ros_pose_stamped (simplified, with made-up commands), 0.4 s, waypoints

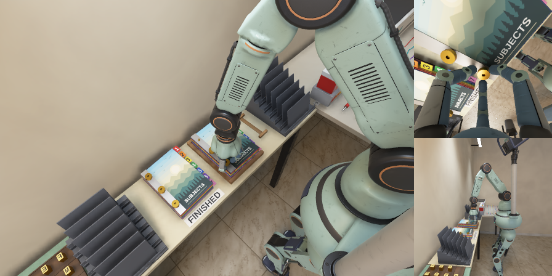R 344 142 74, 1 0 -100, -100 1 -1, 28, tips 0 -22 147, 19 11 147, -19 11 147. Base. Camera 59 434 803, 45 -35 -82, -68 -73 -6
pose: {position: {x: 0.3439, y: 0.1421, z: 0.0736}, orientation: {x: -0.705, y: 0.709, z: -0.002, w: 0.005}}
gripper: {position: 0.0278}
thumb: {thumb_x: 0.0000, thumb_y: -0.0217, thumb_z: 0.1468}
index: {index_x: 0.0188, index_y: 0.0109, index_z: 0.1466}
middle: {middle_x: -0.0194, middle_y: 0.0109, middle_z: 0.1471}
base: {forward: 0.0000, left: 0.0000, turn_left: 0.000}

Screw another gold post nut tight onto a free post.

pose: {position: {x: 0.3438, y: 0.1423, z: 0.0736}, orientation: {x: -0.799, y: 0.601, z: -0.002, w: 0.005}}
gripper: {position: 0.0275}
index: {index_x: 0.0184, index_y: 0.0112, index_z: 0.1466}
middle: {middle_x: -0.0195, middle_y: 0.0110, middle_z: 0.1471}
base: {forward: 0.0001, left: 0.0000, turn_left: 0.000}
